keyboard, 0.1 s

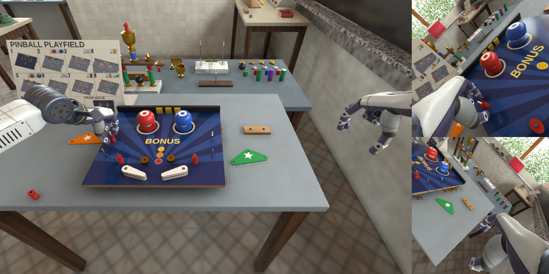R 352 323 338, 0 100 0, -32 0 95, 67, tips 15 5 125, 24 88 126, 6 88 125, -10 40 66, -21 39 60. L -311 460 481, 1 100 1, -26 1 -97, 15, tips 15 -26 124, 15 -68 126, 7 -44 68, -10 -40 61, -21 -39 55. Base. Head -13 44. Camera 1330, 0 70 72, 100 0 0

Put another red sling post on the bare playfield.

L> x1 middle 0 0 1
